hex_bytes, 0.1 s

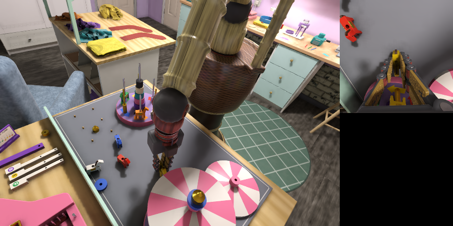R 35 558 311, 0 100 -1, 89 0 46, 17. Camera 618, 8 70 71, 99 -12 0

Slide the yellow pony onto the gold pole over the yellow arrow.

8048006BF800800800EA8
